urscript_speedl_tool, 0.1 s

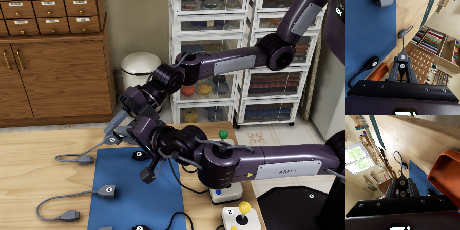R -151 587 653, -66 41 -63, 49 87 4, 29. L -120 570 637, -72 37 58, -49 -87 -5, 21. Camera 648, 0 62 78, 100 0 0

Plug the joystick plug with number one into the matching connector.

speedl(in_tool([-0.005, 0.001, -0.004, 0.00, 0.00, 0.00]), a=5) # right
rq_move(255) # right
speedl(in_tool([0.014, -0.004, 0.013, 0.00, 0.00, 0.00]), a=5) # left
rq_move(255) # left
